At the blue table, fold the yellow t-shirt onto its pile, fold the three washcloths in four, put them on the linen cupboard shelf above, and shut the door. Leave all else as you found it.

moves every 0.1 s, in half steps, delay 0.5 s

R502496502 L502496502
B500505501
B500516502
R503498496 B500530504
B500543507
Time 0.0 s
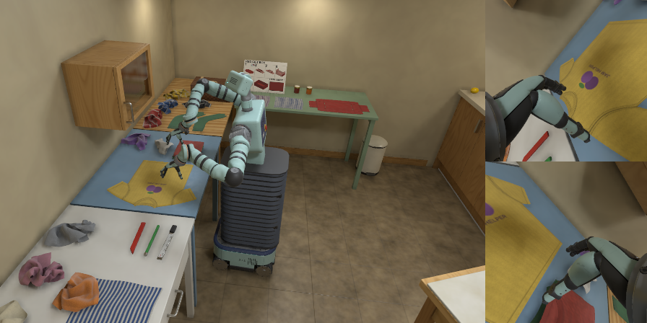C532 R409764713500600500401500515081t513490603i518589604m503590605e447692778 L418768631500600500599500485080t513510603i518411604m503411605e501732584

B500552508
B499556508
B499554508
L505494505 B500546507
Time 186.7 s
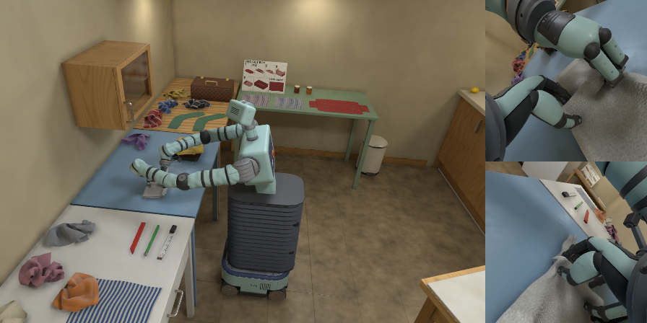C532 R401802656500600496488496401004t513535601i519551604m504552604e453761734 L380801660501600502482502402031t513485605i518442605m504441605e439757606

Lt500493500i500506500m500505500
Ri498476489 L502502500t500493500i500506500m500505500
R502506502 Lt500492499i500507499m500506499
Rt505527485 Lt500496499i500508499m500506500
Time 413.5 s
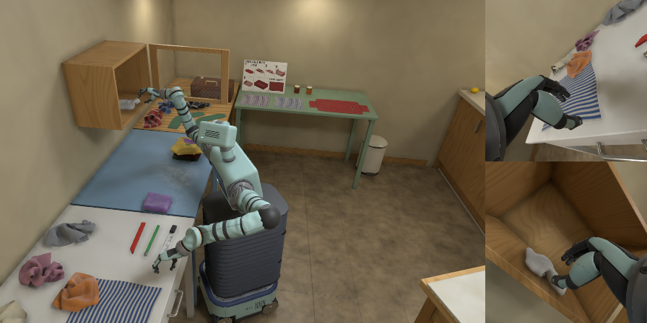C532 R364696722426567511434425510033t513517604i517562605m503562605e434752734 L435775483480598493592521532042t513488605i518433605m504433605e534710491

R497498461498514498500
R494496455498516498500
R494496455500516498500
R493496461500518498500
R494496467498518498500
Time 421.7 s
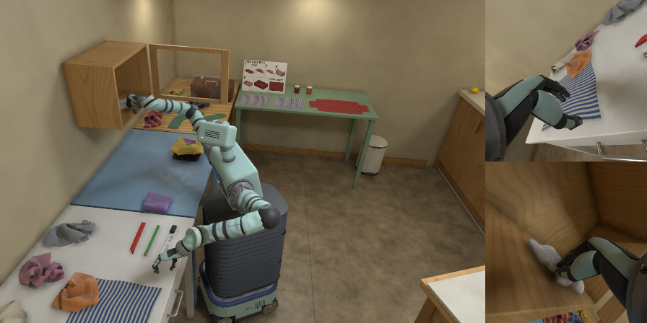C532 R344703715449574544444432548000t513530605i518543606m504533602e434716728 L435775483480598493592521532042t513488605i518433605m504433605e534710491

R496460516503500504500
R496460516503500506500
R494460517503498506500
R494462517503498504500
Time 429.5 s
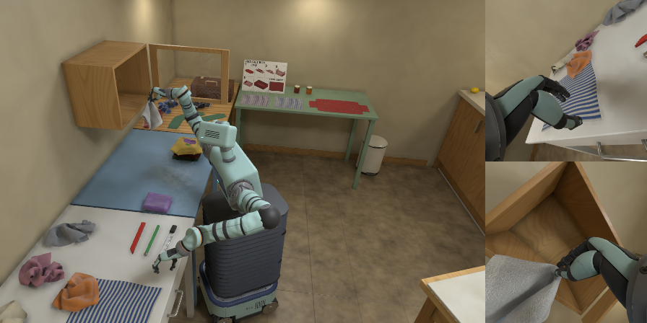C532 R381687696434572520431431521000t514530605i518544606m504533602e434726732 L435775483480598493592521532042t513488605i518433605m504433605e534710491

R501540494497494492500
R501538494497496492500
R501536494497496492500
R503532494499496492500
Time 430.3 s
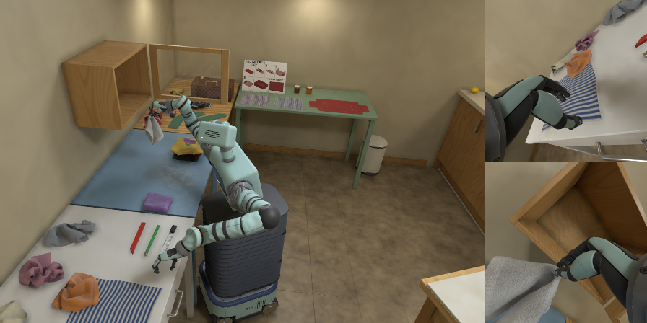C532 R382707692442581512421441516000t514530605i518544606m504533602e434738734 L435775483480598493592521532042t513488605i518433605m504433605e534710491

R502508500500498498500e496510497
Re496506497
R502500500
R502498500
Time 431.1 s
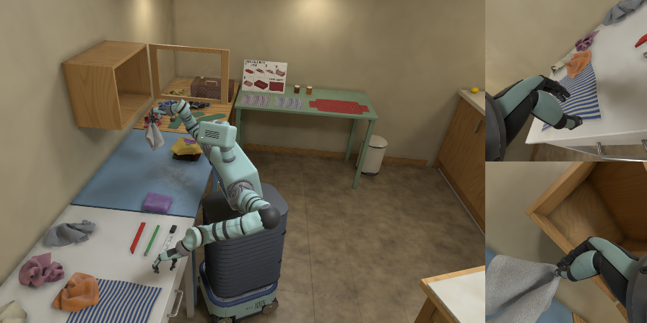C532 R382715691446584510417445514000t514530605i518544606m504533602e434745734 L435775483480598493592521532042t513488605i518433605m504433605e534710491

hold
hold
hold
hold
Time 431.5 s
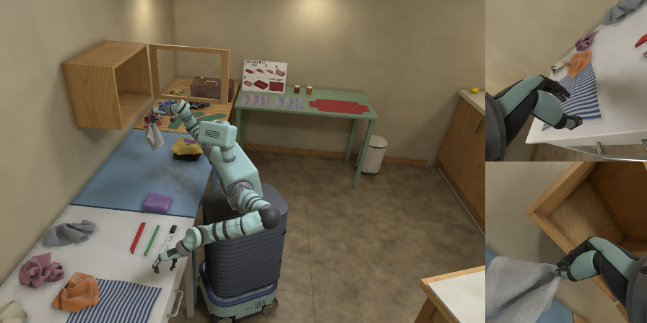C532 R382716691446584509417446514000t514530605i518544606m504533602e434745734 L435775483480598493592521532042t513488605i518433605m504433605e534710491

hold
hold
hold
hold
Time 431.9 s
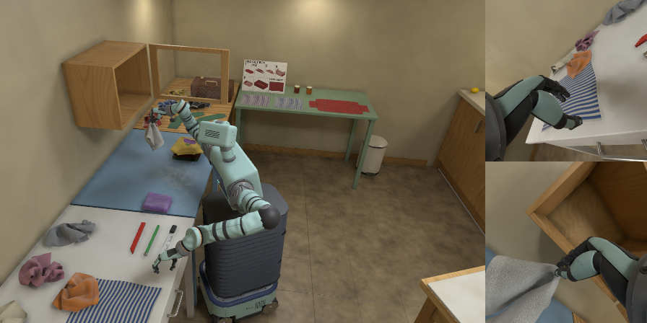C532 R382716691446584510417446514000t514530605i518544606m504533602e434745734 L435775483480598493592521532042t513488605i518433605m504433605e534710491

hold
hold
hold
hold
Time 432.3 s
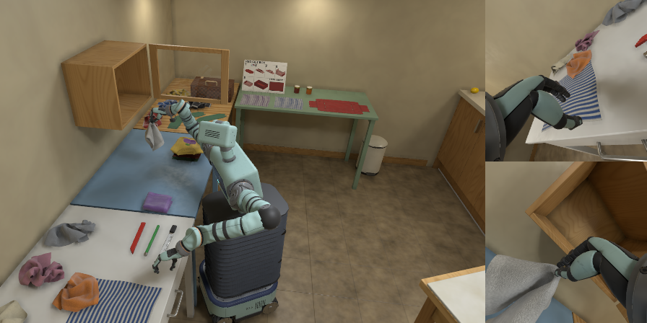C532 R382716691446584510417446514000t514530605i518544606m504533602e434745734 L435775483480598493592521532042t513488605i518433605m504433605e534710491

hold
hold
hold
hold
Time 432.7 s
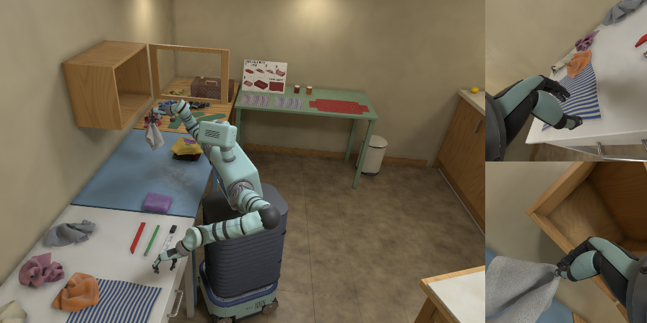C532 R382716691446584510417446514000t514530605i518544606m504533602e434745734 L435775483480598493592521532042t513488605i518433605m504433605e534710491

hold
hold
hold
hold
hold
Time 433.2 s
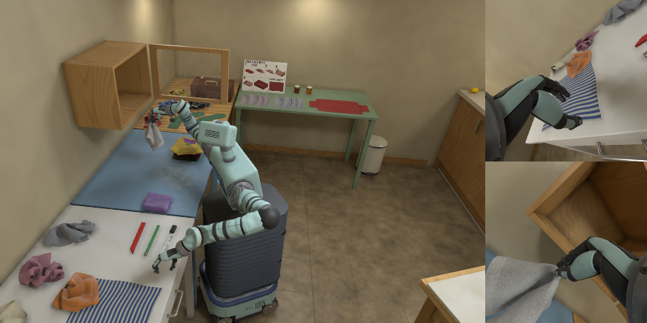C532 R382716691446584510417446514000t514530605i518544606m504533602e434745734 L435775483480598493592521532042t513488605i518433605m504433605e534710491

hold
hold
hold
hold
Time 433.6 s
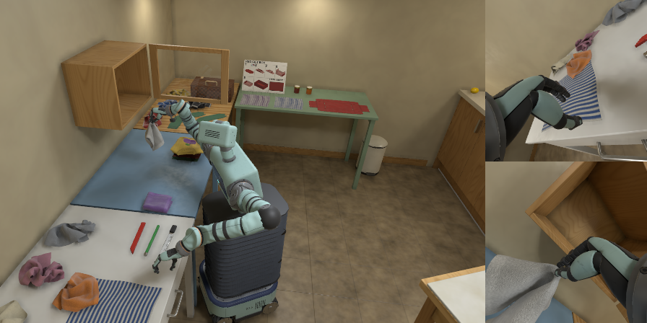C532 R382716691446584510417446514000t514530605i518544606m504533602e434745734 L435775483480598493592521532042t513488605i518433605m504433605e534710491

hold
R502502500500500498500
R500510500499500496500
R498518498499498494500
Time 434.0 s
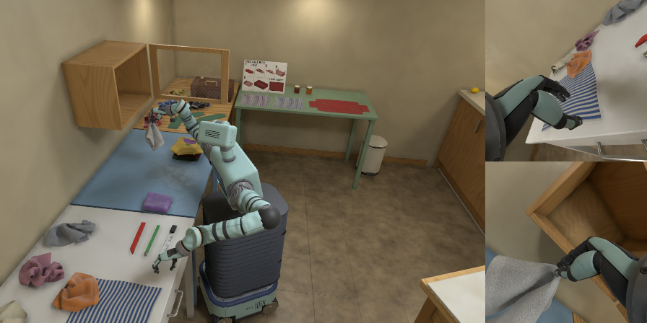C532 R382716691446584510417446514000t514530605i518544606m504533602e434745734 L435775483480598493592521532042t513488605i518433605m504433605e534710491

R496526497499496494500
R494528497499496492500e494526497
R494530497497496492500
R494528497497496492500
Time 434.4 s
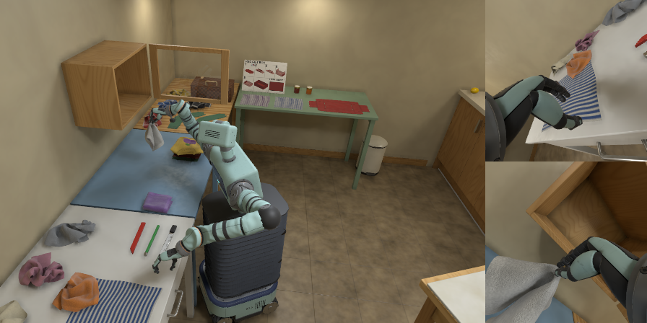C532 R382716691447584510417446514000t514530605i518544606m504533602e434745734 L435775483480598493592521532042t513488605i518433605m504433605e534710491

R496528497499496492500
R496528497499496492500
R496528499499496492500
R496520499499498494500
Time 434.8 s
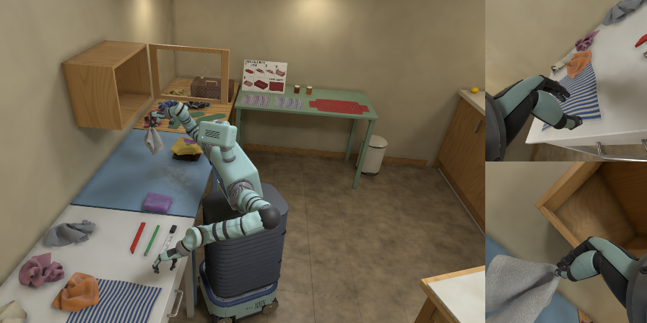C532 R380723690452587507413451512000t514530605i518544606m504533602e434749734 L435776483480598493592521532042t513488605i518433605m504433605e534710491

R498512498499498496500
hold
R502500500
hold
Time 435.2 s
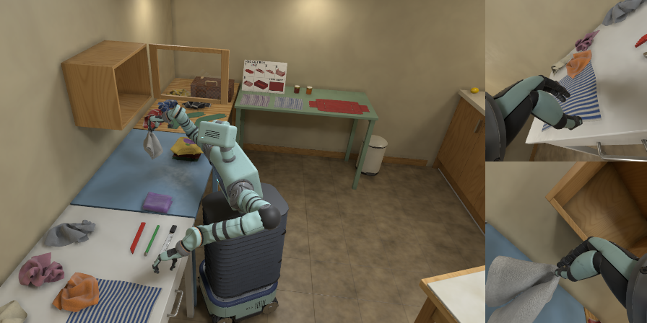C532 R379730689457590505410457510000t513530605i518544606m504533602e434754734 L435775483480598493592521532042t513488605i518433605m504433605e534710491

hold
hold
hold
hold
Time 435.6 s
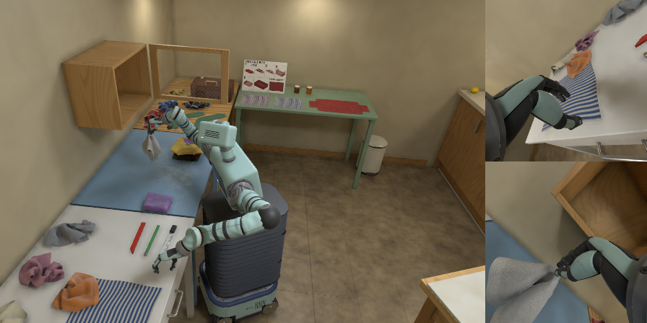C532 R378733689460591504409460509000t513530605i518544606m504533602e435756733 L435775483480598493592521532042t513488605i518433605m504433605e534710491

R502496498
R501496496 B499500498
R497496492500498500500 B499500496
R495496489 B499500494
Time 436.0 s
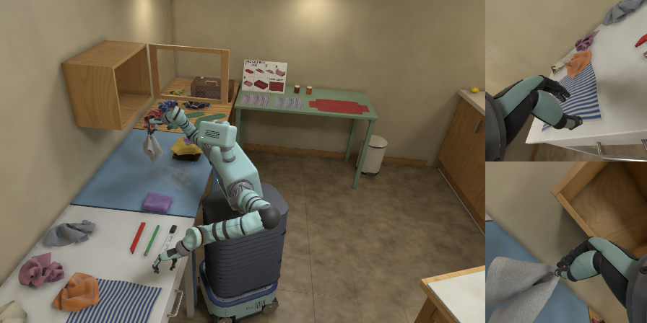C532 R378733689460591504409460509000t513530605i518544606m504533602e435756733 L435775483480598493592521532042t513488605i518433605m504433605e534710491

R492498485500496500500e485498492 B498499492
R488498480e481500491 B497499490
R487496478500496500500e483492494 B497500489
R485496474500494500500e485486494 B497500487
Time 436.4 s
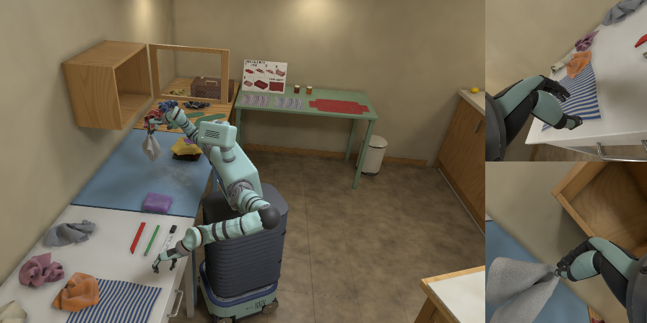C532 R378733689460592504409460509000t513530605i518544606m504533602e435755733 L435776483480598493593521532042t513488605i518433605m504433605e534710491

R484496468500494502500 B497499486
R482498465500494502500 B496499485
R478498465500492500500 B496499483
R479496463498492500500 B496499481
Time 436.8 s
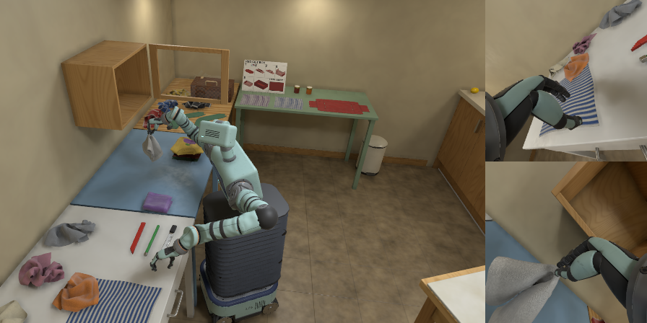C532 R378733689460592504409460510000t513530605i518544606m504533602e435754735 L432775486480598493593521529042t513488605i518433605m504433605e532710491

R477496461498492502500 B495499481
R476496456500490502500e476478487 B495499480
R476496452500490500500e472472484 B495499479
R474496452500490500500 B495499478
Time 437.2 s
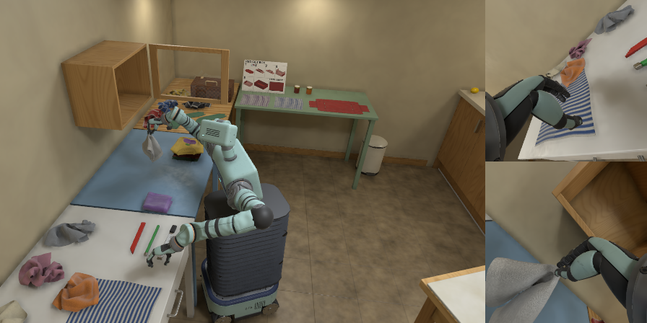C532 R378733688460591505409460509000t513530605i518544606m504533602e438750737 L427776490480598494595521525042t513488605i518433605m504433605e528710491

R472496452498490502500 B494499477
R472496452498490502500 B494499476
R472496450498490500500 B494499476
R473496448500488500500 B494499477
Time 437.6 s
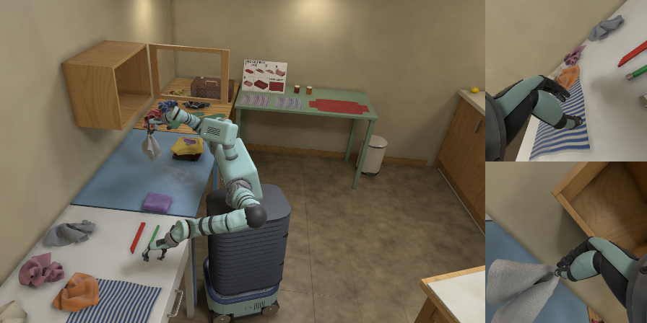C532 R378733688460591504409460509000t513530605i518544606m504533602e443744741 L422775497480598496596521519042t513488605i518433605m504433605e522710492

R471498448500488502500 B494499476
R471498448498490502500 B495499476
R470496450498490500500 B495499477
R472496450500490500500 B494499477
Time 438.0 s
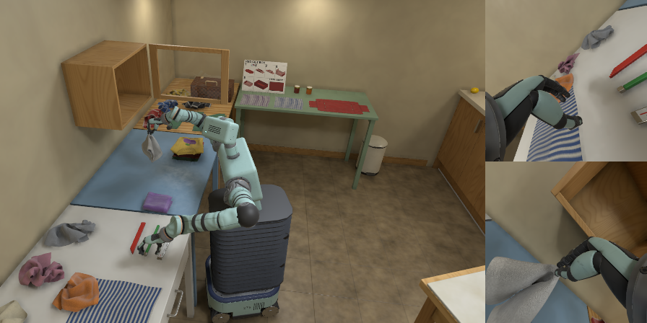C532 R378733689460592504409460510000t513530605i518544606m504533602e447738743 L415775505479598497597521512042t513488605i518433605m504433605e515710493

R474496450500490502500 B494499477
R476496452500490502500 B495499478
R476496454500492502500 B495499479
R474498456500492500500 B495499480
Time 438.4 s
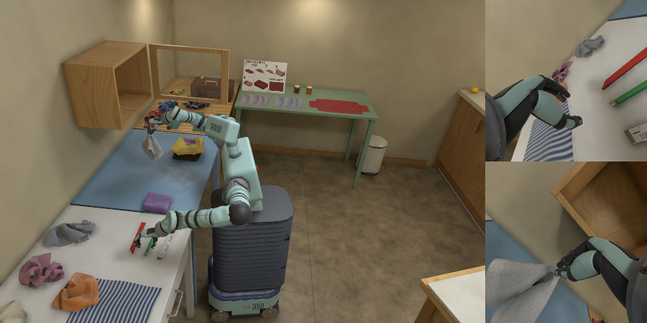C532 R378733689460592504409460509000t513530605i518544606m504533602e447739743 L409775514479598499598521505042t513488605i518433605m504433605e508710495

R477498461500492500500 B495499481
R481496463500492502500 B495499482
R483496463500492502500 B496499483
R482496467500494500500 B496499484
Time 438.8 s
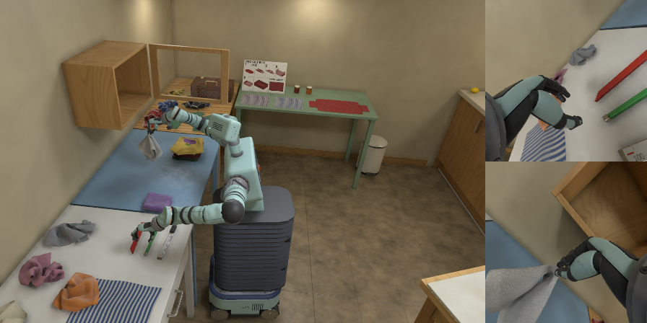C532 R378733689460592504409460509000t513530605i518544606m504533602e447741741 L404775523479598500598521498042t513488605i518433605m504433605e501710497

R482496471498494500500 B497499485
R485498474 B497499487
R489498476500496502500 B497500489
R492496483500496502500 B498500491
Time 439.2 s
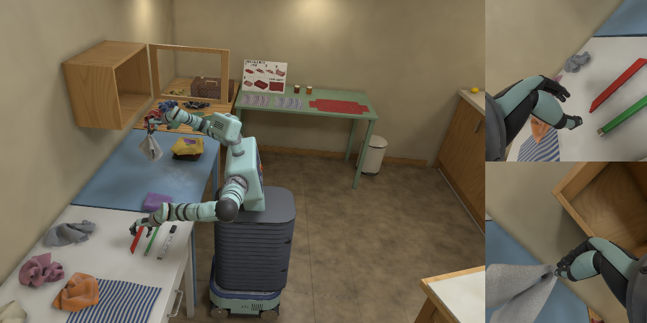C532 R378733689460592504409460509000t513530605i518544606m504533602e448743739 L401776531479598501598521493042t513488605i518433605m504433605e496710499

R494496485500496502500 B498500493
R493498489 B498499494
R497496492500498500500 B499499496
hold
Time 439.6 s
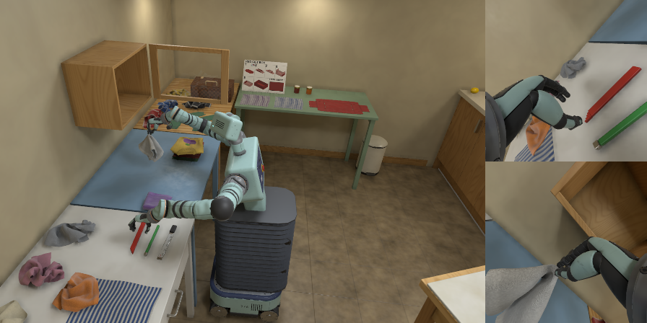C532 R378733689460592504409460510000t513530605i518544606m504533602e450743738 L398776537479598502597521488042t513488605i518433605m504433605e491710501

R502498500
hold
hold
hold
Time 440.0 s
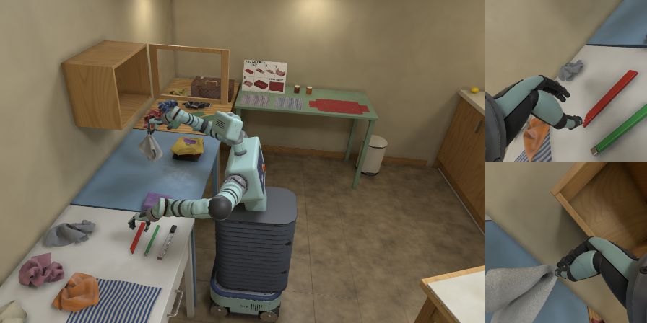C532 R378733689459591504409459510000t513530605i518544606m504533602e451744737 L397776539479598503597521486042t513488605i518433605m504433605e489710502

hold
hold
hold
hold
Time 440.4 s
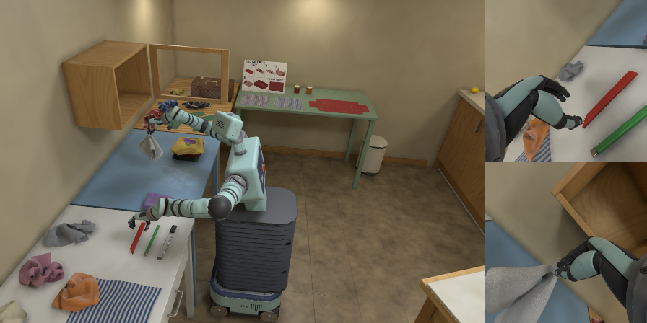C532 R378733689460591504409460509000t513530605i518544606m504533602e451744737 L397776540479598503597521486042t513488605i518433605m504433605e489710502

hold
hold
hold
hold
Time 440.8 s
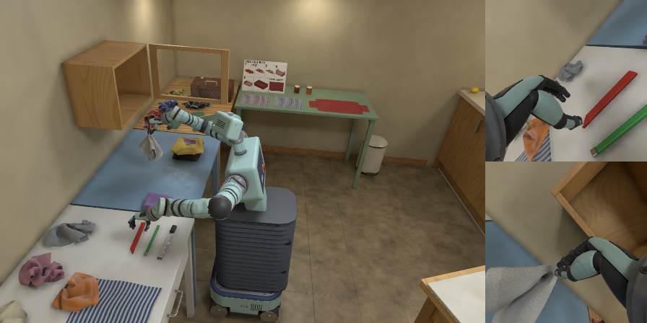C532 R378733689460591504409459509000t513530605i518544606m504533602e451744737 L397776540479598503597521486042t513488605i518433605m504433605e489709502

hold
hold
hold
hold
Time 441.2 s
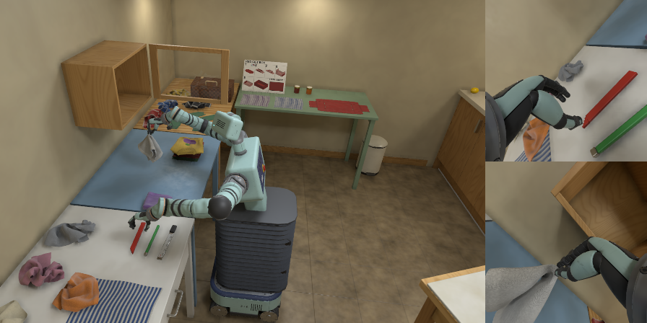C532 R378733689460591504409459509000t513530605i518544606m504533602e451744737 L397776540479598503597521486042t513488605i518433605m504433605e489709502

hold
hold
hold
hold
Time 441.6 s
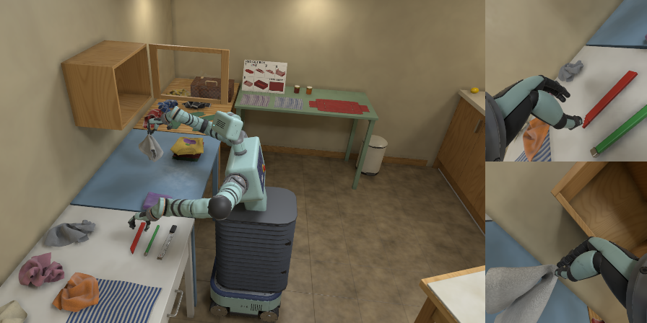C532 R378733689460591504409459509000t513530605i518544606m504533602e451744737 L397776540479598503597521486042t513488605i518433605m504433605e489709502

hold
hold
hold
hold
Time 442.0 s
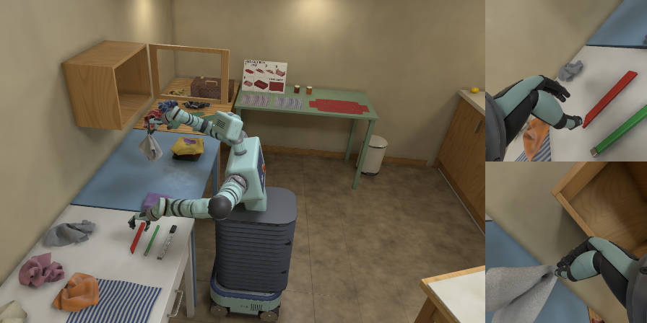C532 R378733689460591504409459509000t513530605i518544606m504533602e451744737 L397776540479598503597521486042t513488605i518433605m504433605e489709502

hold
hold
hold
hold
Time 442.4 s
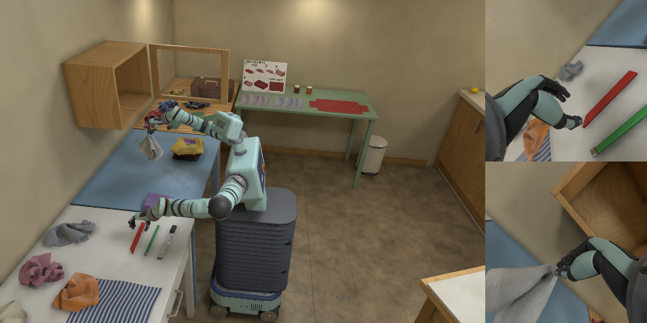C532 R378733689460591504409459509000t513530605i518544606m504533602e451744737 L397776540479598503597521486042t513488605i518433605m504433605e489709502

hold
R504498501 L502496502
R506500499 L501496504
R510504497500500498500 L503496506500502500500
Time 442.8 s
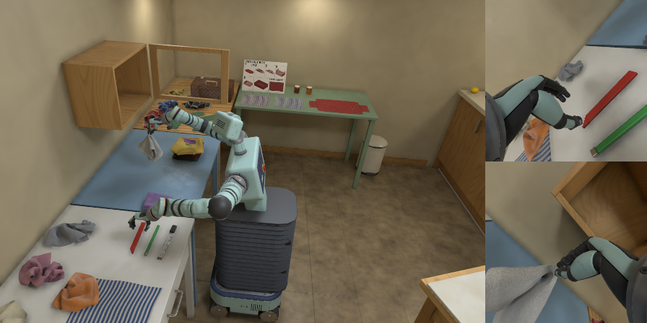C532 R378733689460591504409459509000t513530605i518544606m504533602e451744737 L397776540479598503597521486042t513488605i518433605m504433605e489709502

R515506496501500496500 L503496510500504500500
R519508492499502496500 L500494514500504500500
R523512491499502496500 L500492516500506500500
R528516490499502494500 L500492518500506500500
R532520488499502492500 L499492522500508500500
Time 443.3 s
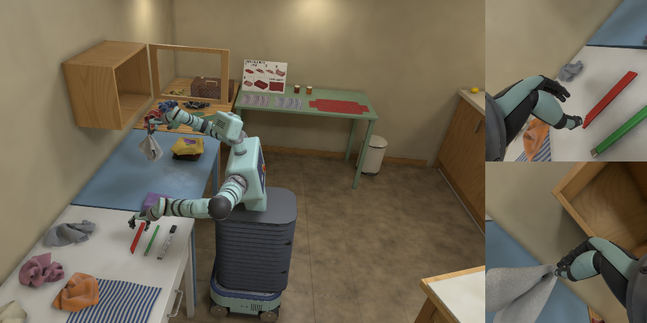C532 R378733689460591504409459509000t513530605i518544606m504533602e451744737 L397775540479598503597521486042t513488605i518433605m504433605e489710502

R534522488499502492500 L501492526500508500500
R534522486499502492500 L501492526500508500500
R534522484499502492500 L499490526500508500500
R536522485499502490500 L499490526500510500500
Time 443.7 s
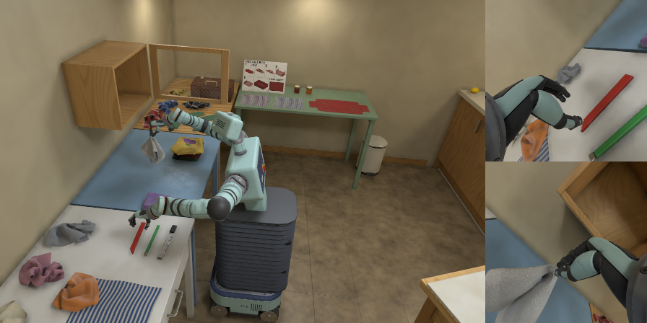C532 R382736687462593504408462510000t513530605i518544606m504533602e452744738 L396775543480598504596521483042t513488605i518433605m504433605e488711502

R536524487499502490500 L498490528500510500500
R536524487499502492500 L498492528500508500500
R536524485497504490500 L499492526500508500500
R538524485497504490500 L499490526500508500500
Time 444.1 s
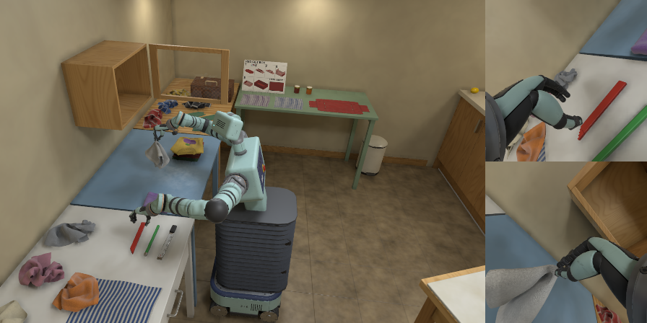C532 R389742684468595504406468512000t513530605i518544606m504533602e453743739 L396774548480598505595520477042t513488605i518433605m504433605e486713501

R541522483497504490500 L499490526500508500500
R543522481498504488500 L498492528500510500500
R545524482498504488500e495490495 L498492528500510498500
R543524481498504488500 L499490526500508500500
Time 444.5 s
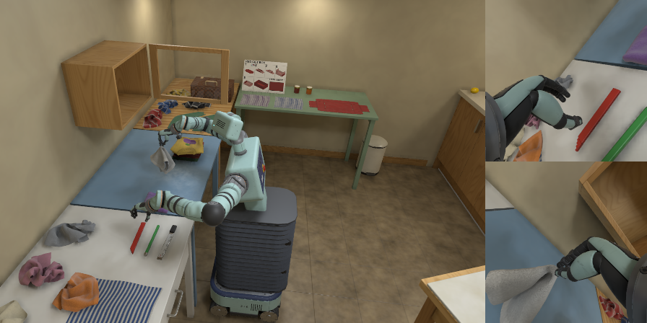C532 R396748680474596504405474514000t513531605i518544606m504533602e454742740 L395772554481598506594520471042t513488605i518433605m504433605e483717500

R537524483498504488500 L499490526500508500500
R532522486498504488500 L499492526500508500500
R521522493498502488500 L499492526500508500500
R508524497498502486500 L498490528500510500500
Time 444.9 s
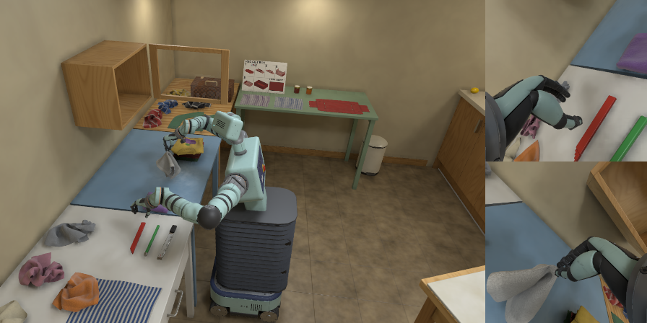C532 R405754677482598503403482517000t513531605i518544606m504533602e454738740 L394771559482598507591520464042t513488605i518433605m504433605e479721500

R494524501496502485500 L498490528500510500500
R479524503494500483500 L499492526498508500500
R469524506496500483500e493542493 L498492528500508500500
R463524507496500483500 L498490528500508500500
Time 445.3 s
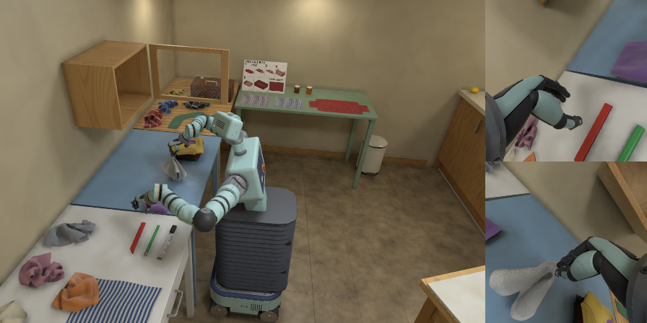C532 R413760673491600502403490521000t513531605i518544606m504533602e453735739 L393770565483598508589519459042t513488605i518433605m504433605e474725500

R460524509496500483500 L499492526500508500500
R461524507496500485500 L499492526500508500500
R463522507497498490500 L499492526500510500500
R465522507499496492500 L499490526500510500500
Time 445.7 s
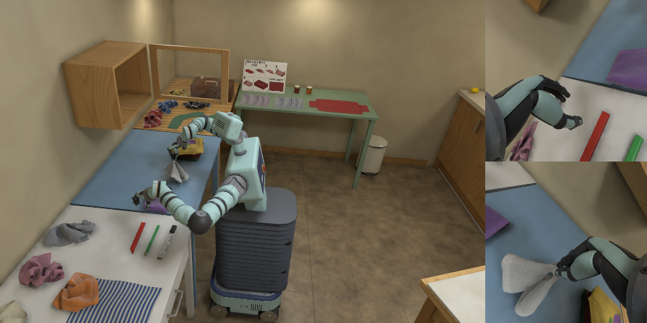C532 R412766672502600499402503522000t513531605i518544606m504533602e452738738 L392769571484598508586518453042t513488605i518433605m504433605e469729501

R467520506499496494500 L499490526500508500500
R469518506499498496500e490534481 L499492524500506500500
R471516506499498496500 L499492520500506500500
R475512505499498496500 L500492518500506500500
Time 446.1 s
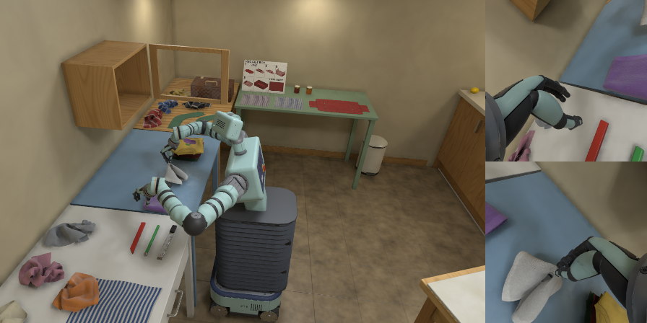C532 R403772674516599496404516522000t513531605i518544606m504533602e450745735 L392768577485598509583518447042t513488605i518433605m504433605e464733503

R481510504499500496500 L500494514500504500500
R488508502 L502494512500504500500
R492502503500498500500
R496500501500498500500 L501496504
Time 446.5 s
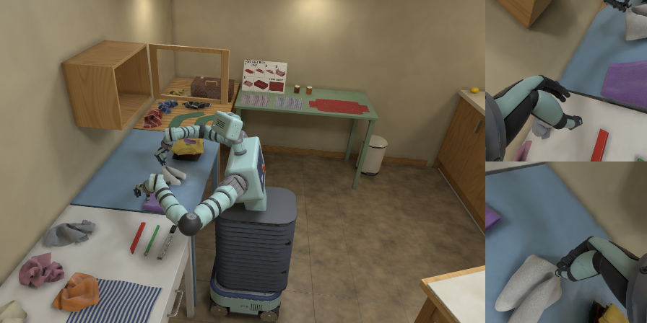C532 R395777675522598496404522519000t513531605i518544606m504533602e448751732 L391766582486598510580517442042t513488605i518433605m504433605e459735505

hold
hold
hold
hold
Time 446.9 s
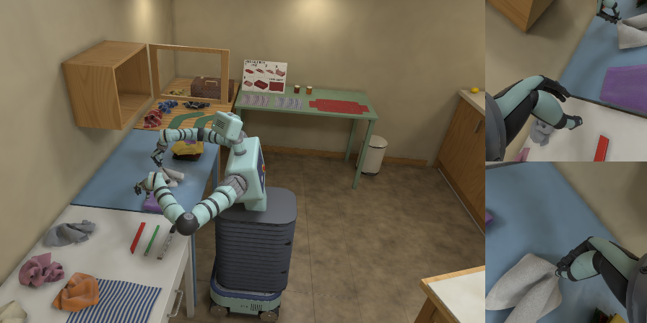C532 R391780676525597495405526518000t513531605i518544606m504533602e447754729 L390766585486599510577517439042t513488605i518433605m504433605e457736507

R502496502
hold
R502496502
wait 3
R500498502
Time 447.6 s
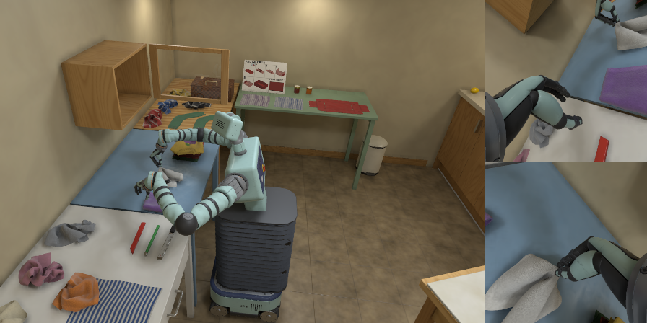C532 R390780676525597495405526518000t513531605i518544606m504533602e447755729 L390765586486598510577517439042t513488605i518433605m504433605e456736507

R496500501
R492506503
R487512504500498500500
R483514504
R481514504498498500500
R481516504
R483518504500498498500
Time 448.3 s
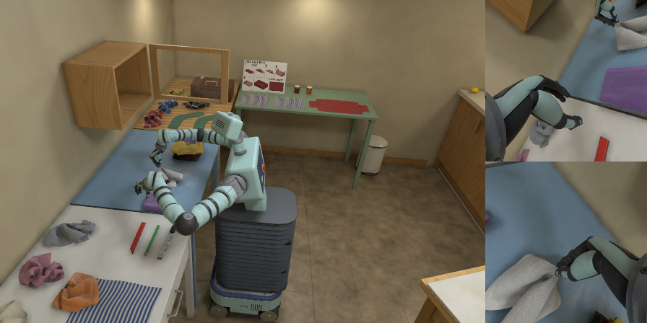C532 R389781676525597495405526518000t513531605i518544606m504533602e446755729 L390765586486598510577517439042t513488605i518433605m504433605e456736507

R485518504
R485518504500498500500
R485518504500496502500
R485518504499496504500
